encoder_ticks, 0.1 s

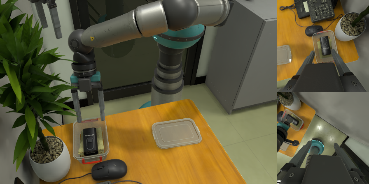R joints 122 26 -104 71 -63 100 -136, 463 -120 1061, 0 0 -100, 0 -100 0, 80. L joints 112 16 -126 83 96 -75 114, 506 117 873, 21 31 -93, 79 -61 -2, 59. Torso joints 148. Camera 750 585 1440, -51 -54 -67, -73 68 0
3438,2345,862,2855,1330,3185,497,80,3324,2226,617,2991,3138,1199,3346,59,148

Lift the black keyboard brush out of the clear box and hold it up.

3438,2345,862,2856,1330,3185,498,80,3290,2169,618,2931,3134,1189,3399,59,148
